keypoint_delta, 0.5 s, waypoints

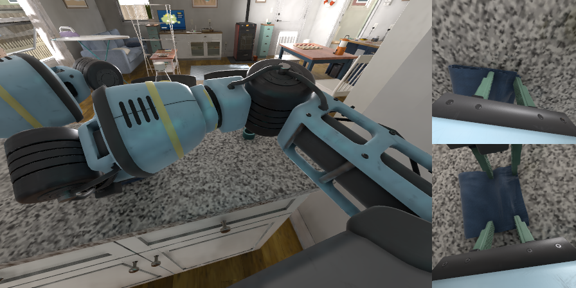R -232 315 213, -19 85 49, 93 0 36, 44. L -257 318 332, 0 100 0, 97 0 25, 44. Camera 1253, 0 69 73, 100 0 0

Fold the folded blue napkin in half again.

R501460501496501497504501500 L500460501497500498505501500
